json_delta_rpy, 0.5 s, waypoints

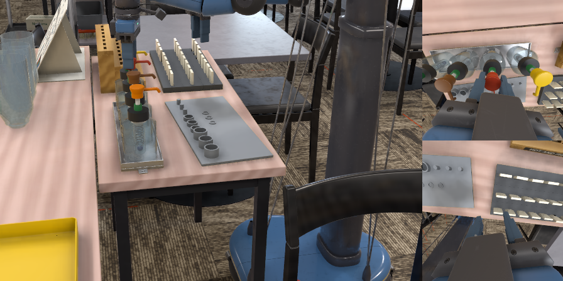R 318 -265 187, 0 0 -100, 31 -95 0, 47. L 565 -2 199, 1 -1 -100, -26 -96 0, 33. Base. Camera 664 1560 697, -19 -88 -43, -98 20 1

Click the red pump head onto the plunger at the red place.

{"right": {"position": {"x": 1.0, "y": 0.0, "z": -0.3}, "rotation": {"roll": 0.0, "pitch": 0.1, "yaw": 0.0}}, "left": {"position": {"x": -0.6, "y": 0.7, "z": -22.9}, "rotation": {"roll": 0.1, "pitch": 0.3, "yaw": 0.0}, "grip": 0.26}}
